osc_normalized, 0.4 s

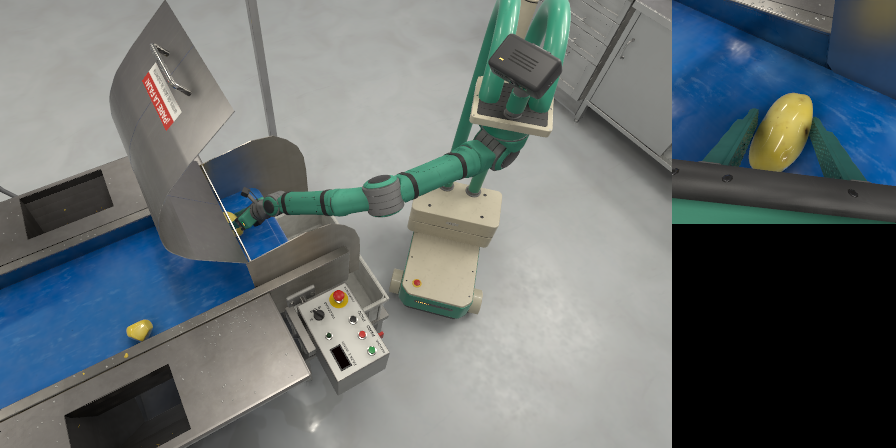R 377 -843 918, 3 -75 -67, -95 18 -24, 72. Camera 1171 -201 2309, -53 -16 -83, -28 96 0

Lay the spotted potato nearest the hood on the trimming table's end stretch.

[0.000, 0.000, 0.000, 0.001, -0.002, -0.008, 0.20]
